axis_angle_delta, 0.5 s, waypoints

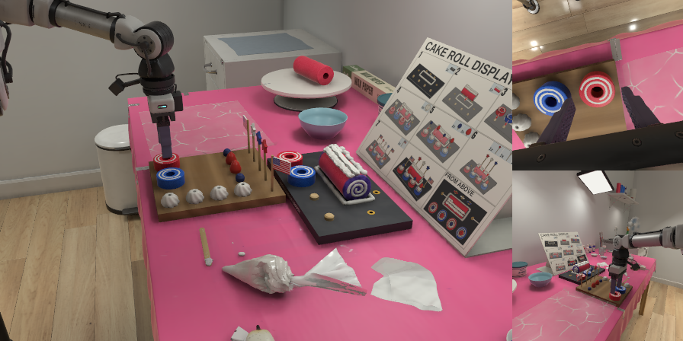R 535 210 832, 1 0 -100, 2 100 0, 67. Base. Camera 455 -801 1280, 24 86 -46, 96 -28 -1

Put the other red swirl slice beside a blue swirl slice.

position: 0.0 0.0 -3.7; rotation: 0.37 0.89 0.28 0.1
base: 0.0 0.0 0.0
